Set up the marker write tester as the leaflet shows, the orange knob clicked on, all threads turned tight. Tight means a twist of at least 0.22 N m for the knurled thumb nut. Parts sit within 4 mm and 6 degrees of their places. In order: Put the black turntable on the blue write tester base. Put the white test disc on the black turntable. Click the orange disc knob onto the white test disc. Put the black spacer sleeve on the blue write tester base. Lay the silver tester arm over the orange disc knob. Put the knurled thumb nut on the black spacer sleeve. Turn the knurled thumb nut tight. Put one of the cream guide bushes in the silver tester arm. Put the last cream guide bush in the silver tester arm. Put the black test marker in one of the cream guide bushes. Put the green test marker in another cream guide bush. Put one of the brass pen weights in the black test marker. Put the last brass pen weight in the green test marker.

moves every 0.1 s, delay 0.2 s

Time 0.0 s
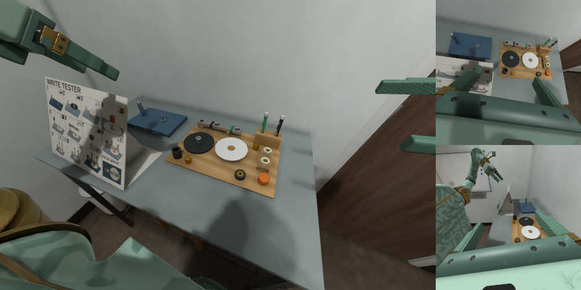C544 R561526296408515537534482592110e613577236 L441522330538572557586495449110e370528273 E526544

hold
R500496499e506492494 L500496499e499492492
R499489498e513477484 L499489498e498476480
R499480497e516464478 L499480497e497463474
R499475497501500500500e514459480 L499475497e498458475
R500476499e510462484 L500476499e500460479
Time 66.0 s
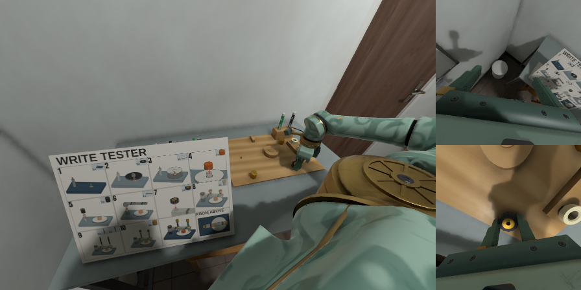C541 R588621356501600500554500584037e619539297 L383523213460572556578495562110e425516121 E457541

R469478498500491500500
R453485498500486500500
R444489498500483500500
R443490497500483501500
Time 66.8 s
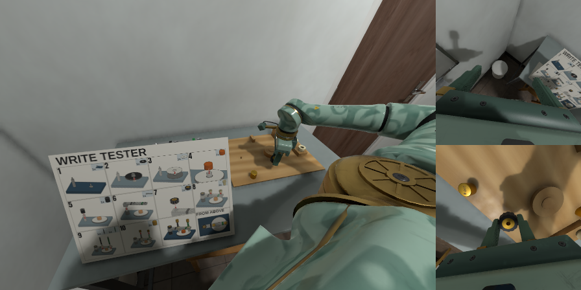C541 R558610355501600500525499597037e612538311 L383522213460572556578495562110e425516121 E457541

R444490497500483500500
R444490498500483500500
R443490501500483500500e457502536
R444489503500483501500e454498532
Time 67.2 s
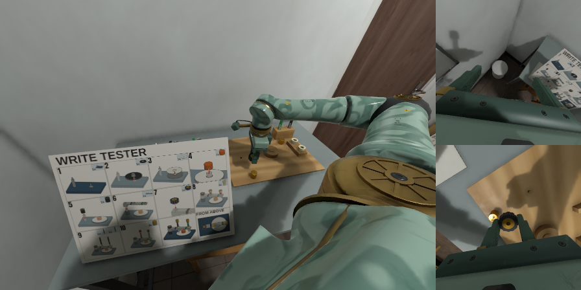C541 R538606354501600500504500600037e600540326 L383522213460573556578495562110e425516121 E457541

R444488506500483501500
R445490507500483500500
R445489510500483500500
R445489513500483501500
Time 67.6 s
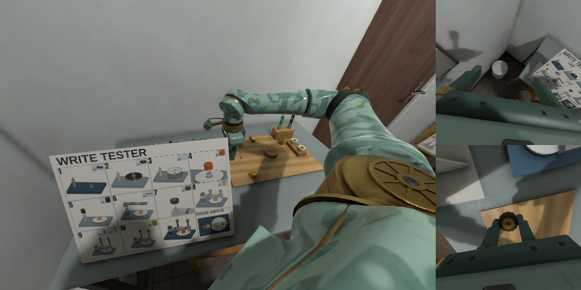C541 R511602355500600500476500597037e581541340 L383523213460573556578495562110e424516121 E457541

R445489514500483501500
R445489515501483501500
R446490516501483501500
R446490517501483501500
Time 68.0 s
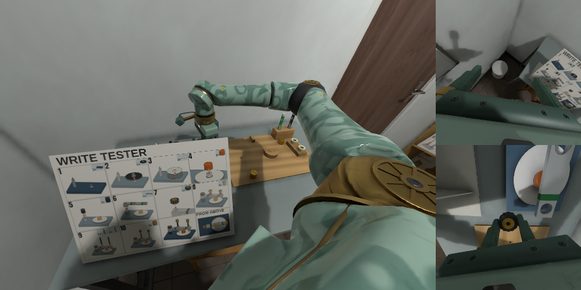C541 R488597361501600499453501588037e558539348 L383523213460573556578495562110e425516121 E457541

R447490517501483501500
R446490517501483501500
R447490516501484501500
R449490516501484500500
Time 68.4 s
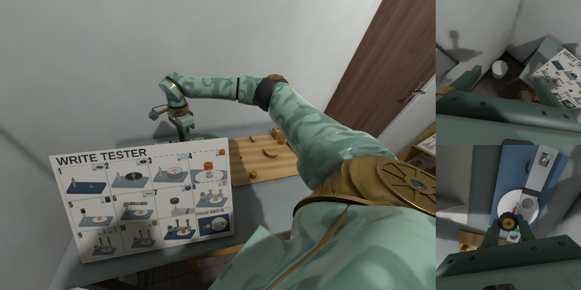C541 R468594366501600499435501576037e534536348 L383523213460573556578495562110e425516121 E457541

R458492513501487500500
R470494510501490501500
R485497506
hold
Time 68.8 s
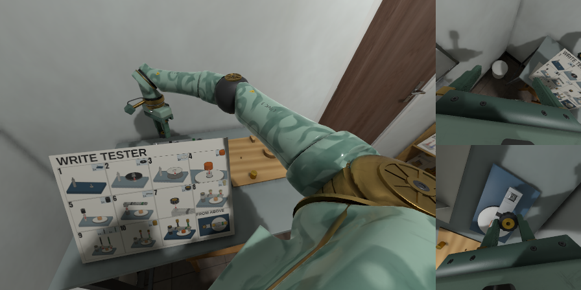C541 R446590373501600499419501559037e508534339 L383523213460573556578495562110e425516121 E457541

R501501502
R501501502500500500500
hold
hold
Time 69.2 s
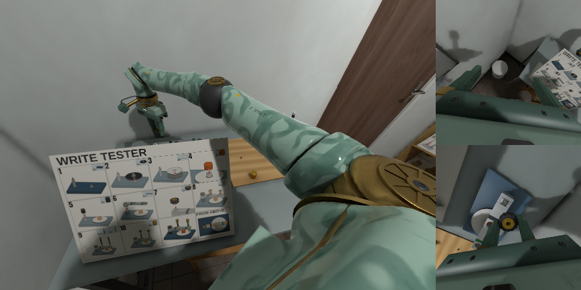C541 R440589375500600500416500554037e501534335 L383523213460573556578495562110e425516121 E457541

R496501489
R492503480501500499500
R492508482
R495512490
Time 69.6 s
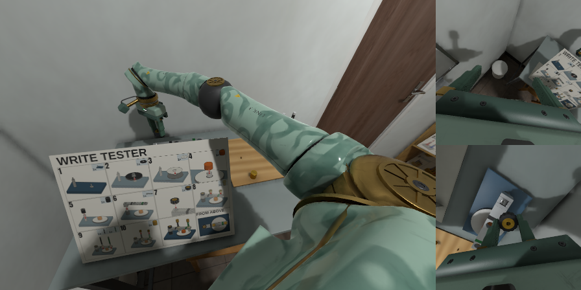C541 R440589374500600500416500554037e501534335 L383523213460573556578495562110e425516121 E457541

R499510496
R500504499
hold
hold
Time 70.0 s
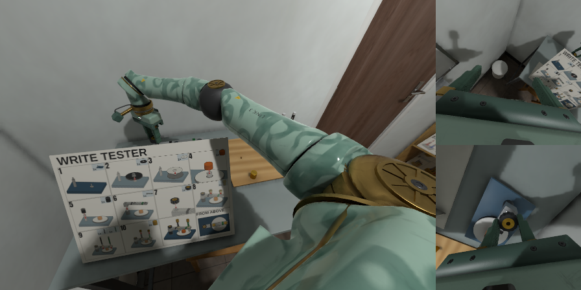C541 R437593369501600501416500554037e501536335 L383523213460573556578495562110e425516121 E457541

hold
R501501500
R501504500
R501506500
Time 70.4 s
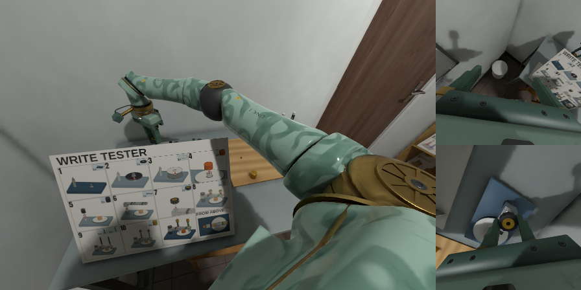C541 R437593369501600501416500554037e501536335 L383523213460573556578495562110e425516121 E457541

R500506499
R500505500
R501506500
R501505500
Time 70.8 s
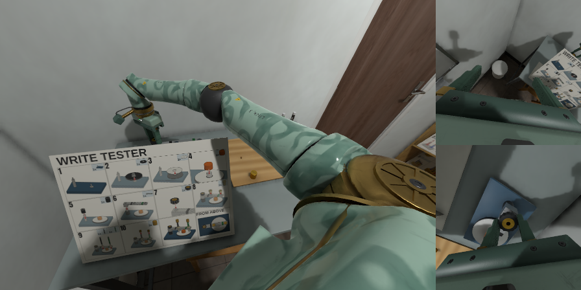C541 R437595368501600501416500554037e501537335 L383523213460573556578495562110e425516121 E457541

R501504500
R501499500
hold
hold
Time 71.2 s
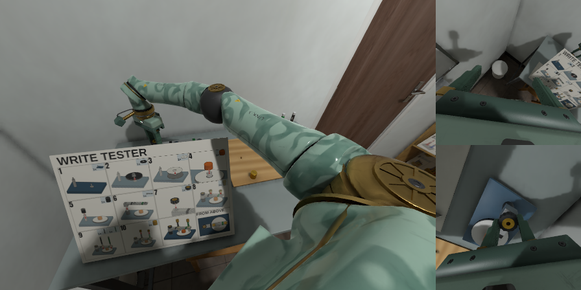C541 R437597369501600501416500554037e501538335 L383523213460572556578495562110e425516121 E457541

hold
hold
R501499500500522500506
R501499500500544500500
R501499500500554500500
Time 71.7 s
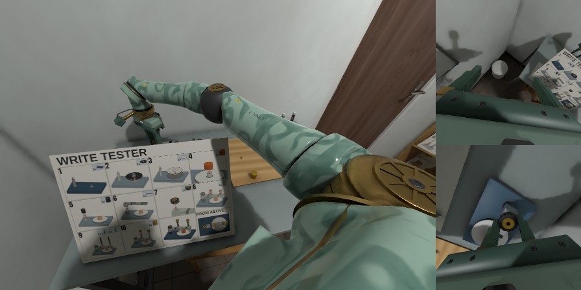C541 R437597368501600501416500554037e501538335 L383523213460573556578495562110e425516121 E457541

R500499500500555501500
R500499500500556501500
R500499500500556501500
R500499500501555500500
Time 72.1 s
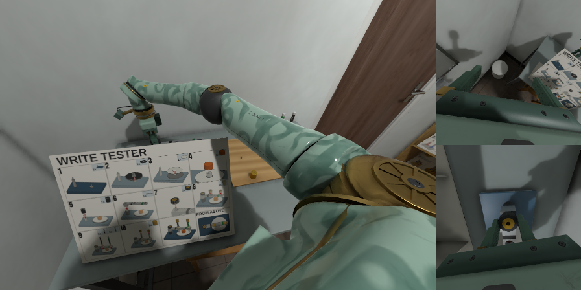C541 R437597368501600500470500595037e501539335 L383523213460573556578495562110e425516121 E457541

R500499501501555500500
R500499501501555501500
R501499501501555501500
R501499501501555501500
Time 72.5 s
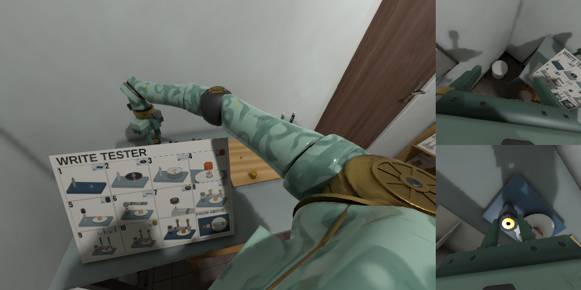C541 R437597368501600500547499588037e501539335 L383523213460572556578495562110e425516121 E457541

R501499501500555500500
R500499501500556500500e499507498
R501499501500555501500
R501499501500555501500
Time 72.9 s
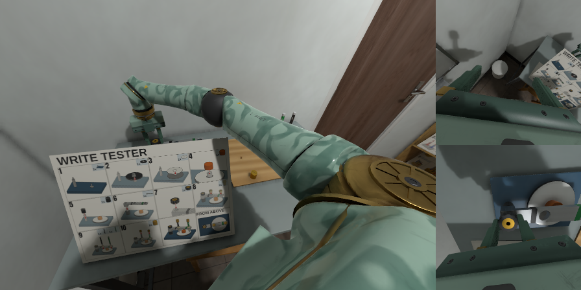C541 R437597368501600500596499528037e502541335 L383523213460573556578495562110e425516121 E457541

R501499501501553500500
R501499501501541500500
R501499501500527500500
R501499500500499500500
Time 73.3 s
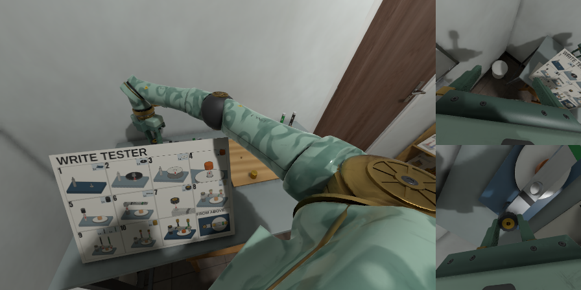C541 R437597368501600500588499452037e502543335 L383523213460573556578495562110e425516121 E457541

hold
hold
hold
hold
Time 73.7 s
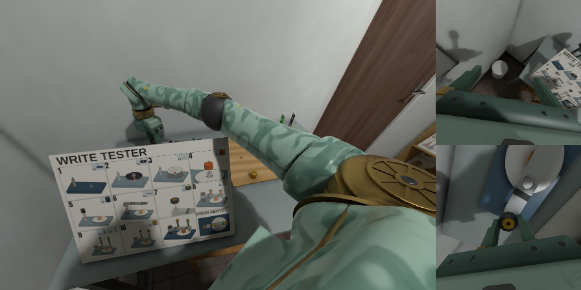C541 R437597368501600500581499441037e501543335 L383523213460573556578495562110e425516121 E457541

R501499500500509500504
R501499500500519500500
R501499500500521500500
R501499500500517500500
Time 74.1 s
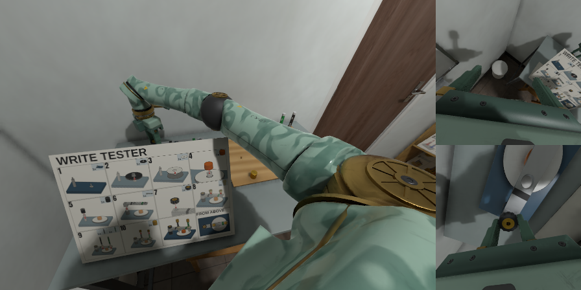C541 R437597368501600500576499435037e501543335 L383523213460573556578495562110e425516121 E457541

R501499500500510500500
hold
hold
R501499500500507500500
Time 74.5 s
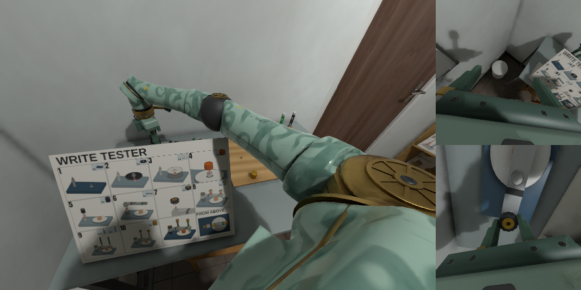C541 R437597368501600500561500421037e501543335 L383523213460573556578495562110e425516121 E457541

R501499500500514500500
R501499500500515500500
R501499500500512500500
R501499500500507500500
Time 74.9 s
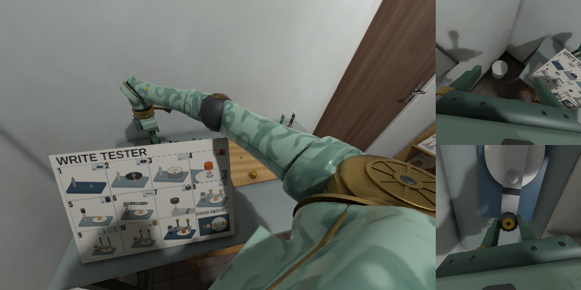C541 R437597368501600500550500414037e501543335 L383523213460573556578495562110e425516121 E457541

hold
hold
R501499500500506500490
R501499500500513500500
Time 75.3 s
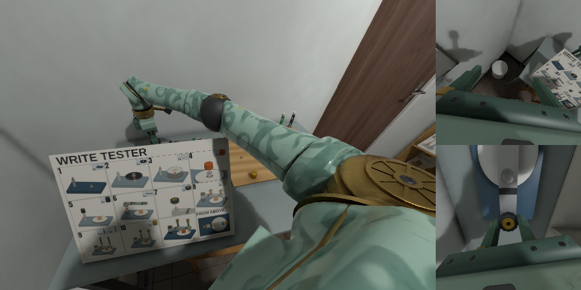C541 R437597368501600500543500410037e501544335 L383523213460573556578495562110e425516121 E457541

R501499500501514500500
R501499500501511500500
R501499500500506500500
hold
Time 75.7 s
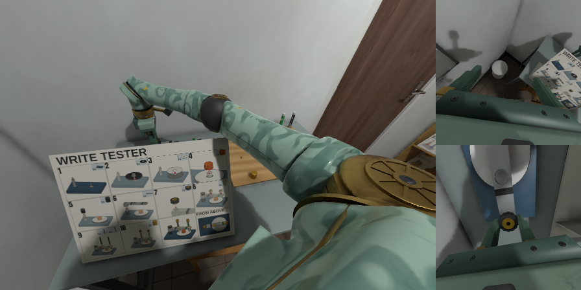C541 R437597368501600500528500404037e501544335 L383523213460573556578495562110e425516121 E457541

hold
hold
R501499500500507500500
R501499500501514500500
R501499500501515500500
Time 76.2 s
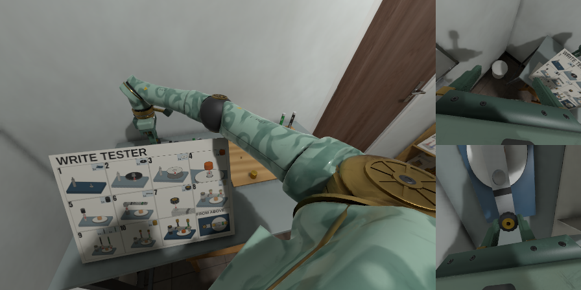C541 R437597368501600500525500403037e501544335 L383523213460573556578495562110e425516121 E457541

R501499500500512501500
R501499500500507501500
R501499500501503500500
hold
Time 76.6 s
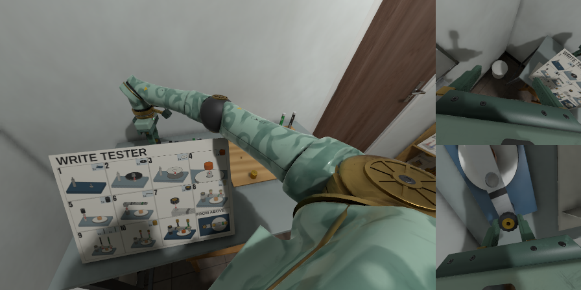C541 R437597368501600500506500400037e501544335 L383523213460573556578495562110e425516121 E457541

hold
R501499500500507500500
R501499500500513500500
R501499500501514500500
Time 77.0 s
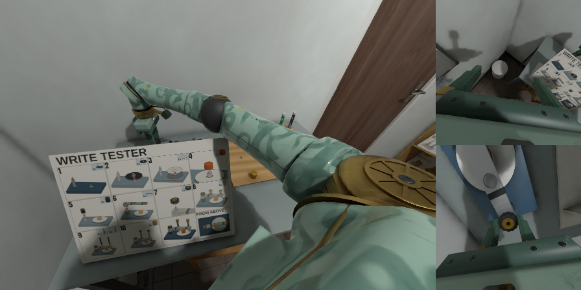C541 R437597368501600500504500400037e501544335 L383523213460573556578495562110e425516121 E457541

R501499500501511500500
R501499500500507500500
hold
hold
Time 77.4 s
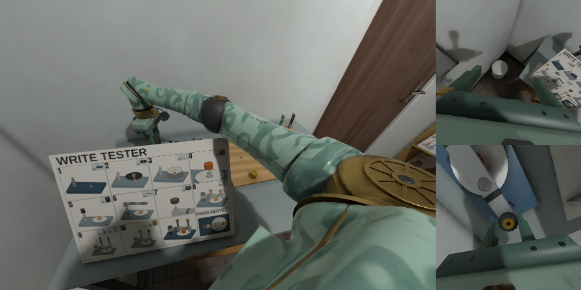C541 R437597368501600500488500401037e501545335 L383523213460573556578495562110e425516121 E457541

hold
R501499500501507500500
R501499500501513500500
R501499500500514500500
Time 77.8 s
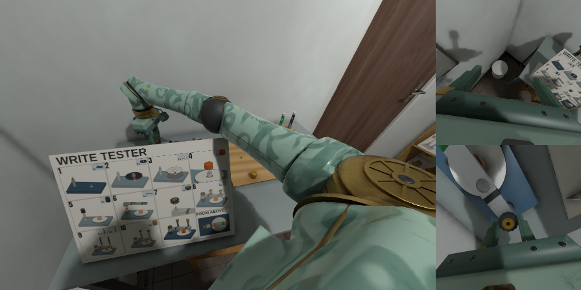C541 R437597368501600500484500401037e501545335 L383523213460573556578495562110e425516121 E457541

R501499500500512500500
R501499499501507500500
hold
hold
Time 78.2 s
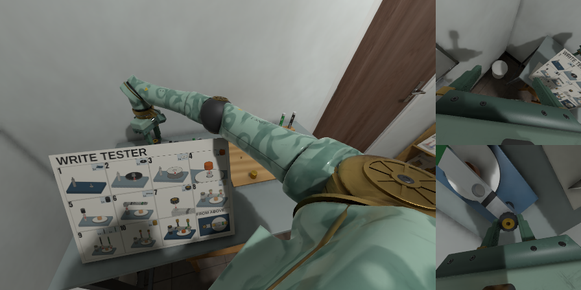C541 R437597368501600500466500406037e501545335 L383523213460573556578495562110e425516121 E457541

hold
R501499500500507500500
R501499500500514500500
R501499500500516500500
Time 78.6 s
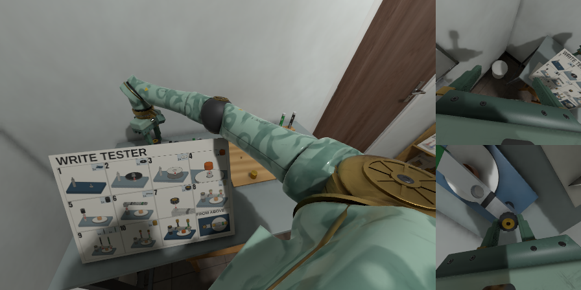C541 R437597368501600500464500407037e501545335 L383523213460573556578495562110e425516121 E457541

R501499499500513500500
R501499499500508500500
hold
hold
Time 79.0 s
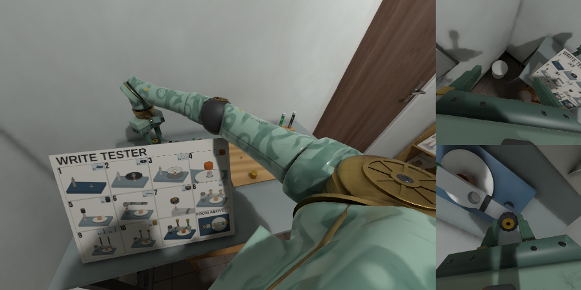C541 R437597368501600500447501415037e501546335 L383523213460573556578495562110e425516121 E457541

R501499499500509500506
R501499499500516500512
R501499499500513500500
R500500500500501500500
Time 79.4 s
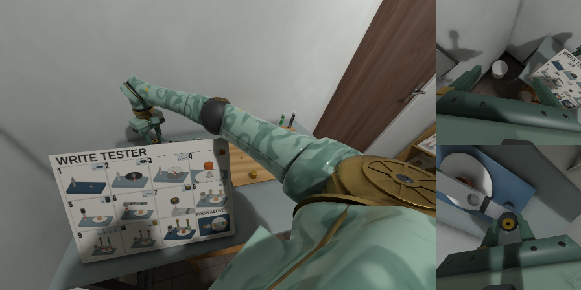C541 R437597368501600500441501419037e501546335 L383523213460573556578495562110e425516121 E457541

R500500500500478500500
R500499500500457500500
R501499500500446500500
R501499500500444500500
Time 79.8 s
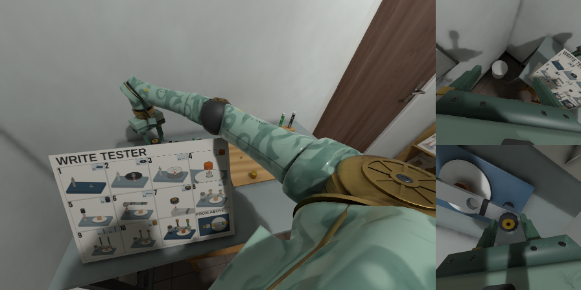C541 R437597368501600500442501419049e501546335 L383523213460573556578495562110e425516121 E457541

R500499500500444500500
R500500500500444499500
R500500499501444499500
R500499499500444500500
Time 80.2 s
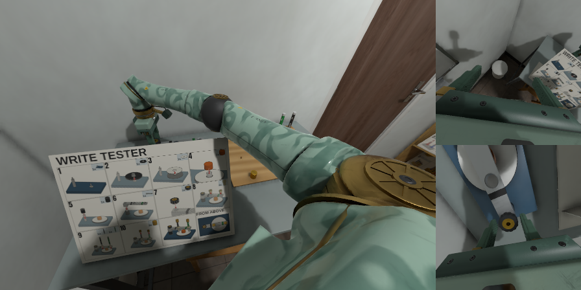C541 R437597368501600500517500401049e501544335 L383522213460573556578495562110e425516121 E457541

R501499500500444500500
R501500500500444500500
R500500500500444500500
R500499500500444500500
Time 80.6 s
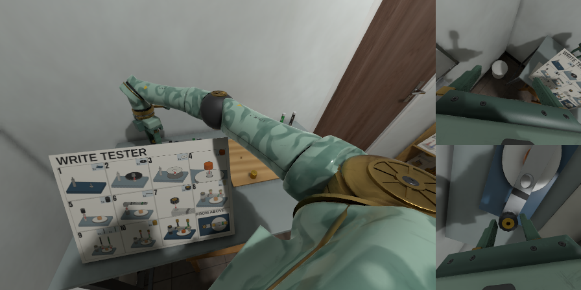C541 R437597368501600501583499444049e501542335 L383522213460572556578495562110e425516121 E457541

R500499500500444500500
R501499500500444500500
R500499499500444499500
R500499500500445499500
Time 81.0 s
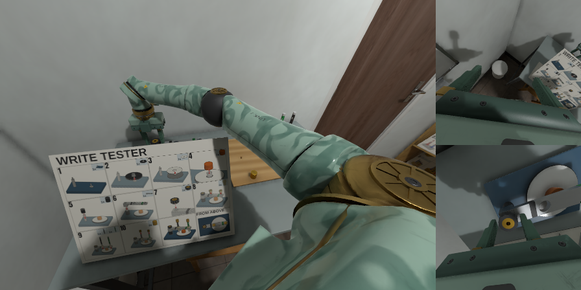C541 R437597368501600501599499511049e502540336 L383523213460573556578495562110e425516121 E457541

R500500500500444500500
R501500500500444500500
R501500500500444500500e500501501
R500499500499444500500
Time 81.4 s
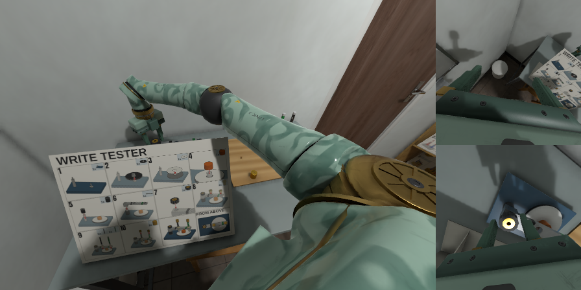C541 R437597368501600501560499580049e501538335 L383523213460572556578495562110e425516121 E457541

R500500499499444499500
R500500499500444499500
R500499500500444500500
R501499500500444500500
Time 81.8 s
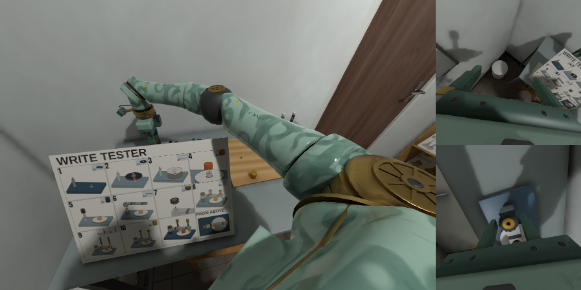C541 R437597368501600500474500597049e501538335 L383523213460573556578495562110e425516121 E457541

R501499500500444500500
R501500500500444500500
R500499500499444500500
R500499500500448499500
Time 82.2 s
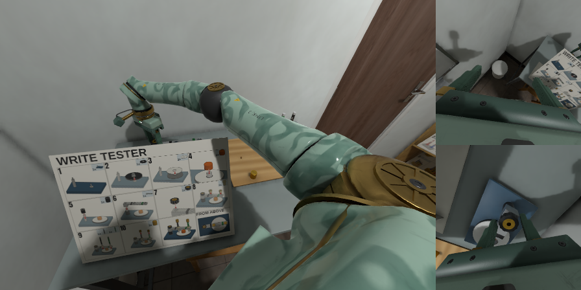C541 R437597368501600501412500548049e501537335 L383523213460573556578495562110e425516121 E457541

R500499499500467499500
R501500500500487500500
hold
hold
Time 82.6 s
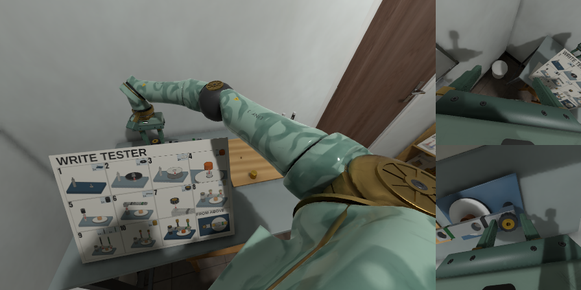C541 R437597368501600501401501484049e501536335 L383523213460573556578495562110e425516121 E457541

R500499499500500500486
hold
hold
R500499500500500500497
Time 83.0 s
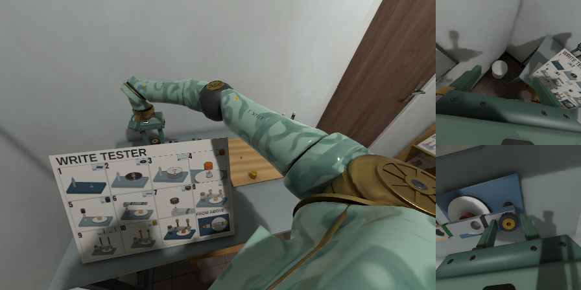C541 R437597368501600501402501480040e501536335 L383523213460573556578495562110e425516121 E457541

hold
hold
R500499500500504500500
R500499500500522500500
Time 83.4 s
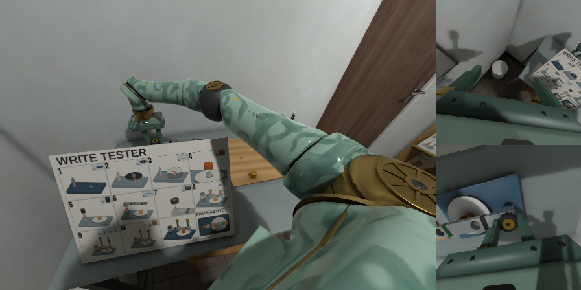C541 R437597368501600501402501479036e501536335 L383523213460573556578495562110e425516121 E457541

R500499500500542500500
R501500500500553500500
R501500500501555500500
R501499500501554500500
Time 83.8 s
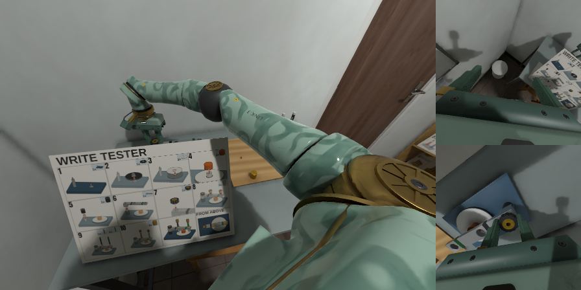C541 R437597368501600500402501519036e501536335 L383523213460573556578495562110e425516121 E457541

R501499500500554501500
R501499500500555501500e502506502
R501499500500555500500
R501499500500555500500
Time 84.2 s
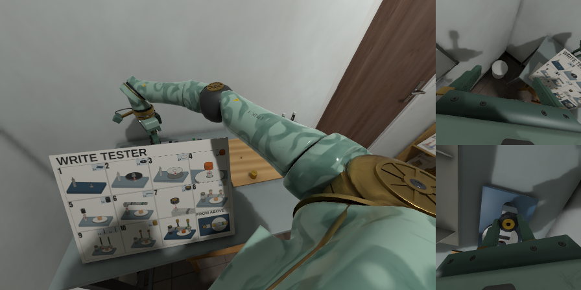C541 R437597368501600500444500583036e501537335 L383523213460573556578495562110e425516121 E457541

R501499499501555501500
R501499499501555501500
R501499499500555500500
R501499499500555500500
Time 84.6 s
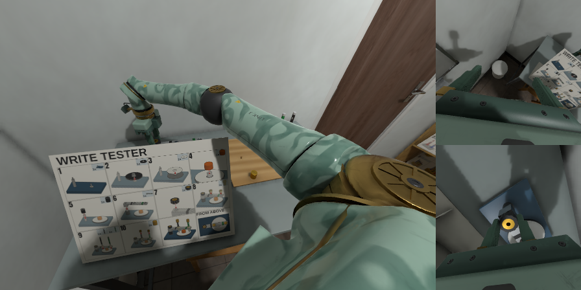C541 R437597368501600501520499598036e501539335 L383523213460573556578495562110e425516121 E457541

R501499499500554500500
R501499499500555500500
R501499499500555500500
R501499499500555500500
